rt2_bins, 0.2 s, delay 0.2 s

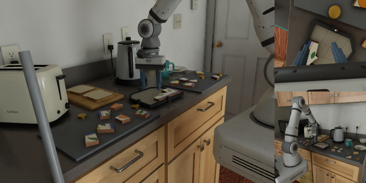R 488 135 78, 0 0 -100, 85 52 0, 53. Base. Camera -167 722 351, 75 -59 -32, -63 -78 -4

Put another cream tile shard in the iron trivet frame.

0 141 164 122 127 128 211 127 128 128 128
